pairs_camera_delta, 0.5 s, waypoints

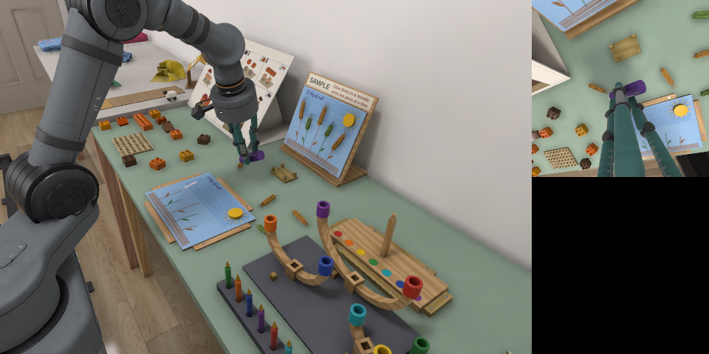R -48 -61 930, 13 67 73, 82 35 -46, 28. Base. Camera 1276, 1 -84 -55

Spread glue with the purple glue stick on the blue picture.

position x=+82 y=-4 z=+27 rotation rx=+10.3 ry=-4.2 rz=+34.0 grip=-6 | base forward=+0 left=+0 turn_left=+0.0
